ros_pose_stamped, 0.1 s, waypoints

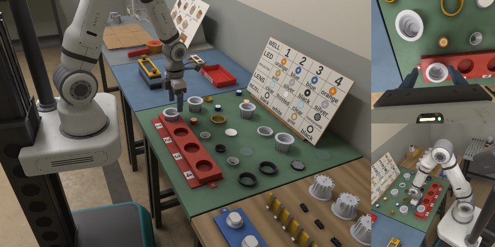R 397 118 89, 1 0 -100, 18 -98 0, 78. Base. Camera 208 -900 727, 18 80 -58, 98 -22 1
pose: {position: {x: 0.3969, y: 0.1183, z: 0.0891}, orientation: {x: -0.996, y: -0.092, z: -0.003, w: 0.000}}
gripper: {position: 0.0780}
base: {forward: 0.0000, left: 0.0000, turn_left: 0.000}

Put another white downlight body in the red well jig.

pose: {position: {x: 0.4532, y: 0.1577, z: 0.0973}, orientation: {x: -0.996, y: -0.088, z: -0.003, w: -0.001}}
